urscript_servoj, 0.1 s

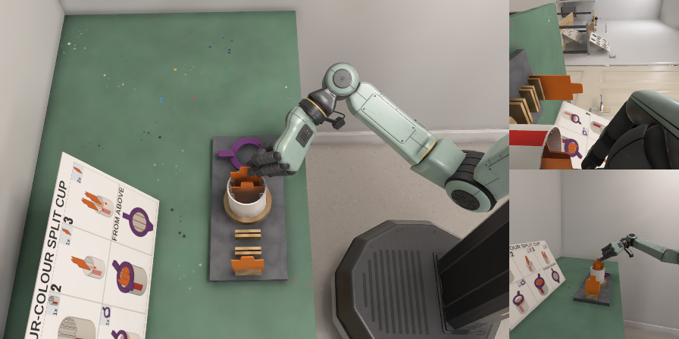R joints 36 3 102 70 -87 -129, 577 -87 176, 81 11 -58, 4 97 23, 0, tips 20 45 149, 23 61 150, 8 54 76, -14 52 68. Torso joints 784. Camera 548 398 1181, 2 -43 -90, -100 -3 -1
servoj([0.6367, 0.0450, 1.7874, 1.2168, -1.5193, -2.2529])
rq_move(255)
set_thumb([0.020, 0.045, 0.149])
set_index([0.023, 0.061, 0.150])
set_middle([0.008, 0.054, 0.076])
set_ring([-0.014, 0.052, 0.068])
set_torso([0.784])

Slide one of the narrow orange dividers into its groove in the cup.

servoj([0.6359, 0.0371, 1.7215, 1.2181, -1.4919, -2.3219])
set_thumb([0.021, 0.056, 0.145])
set_index([0.025, 0.052, 0.147])
set_middle([0.008, 0.053, 0.076])
